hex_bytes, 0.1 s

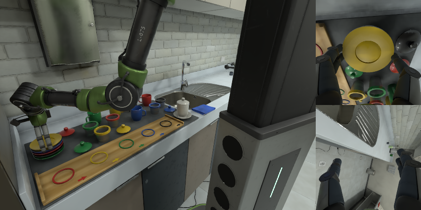R 509 228 1046, 17 52 83, 11 -85 51, 126, tips 0 -75 146, 12 74 147, -12 74 147. L -490 401 565, 0 100 0, -57 0 82, 108, tips 0 63 146, 12 -63 147, -12 -62 147. Base. Camera 482, 0 39 92, 100 1 0

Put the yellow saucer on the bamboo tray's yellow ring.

8008008008008008000008008008008008008008008008007C77C27A580080080043C800800800800800800800800800800800800
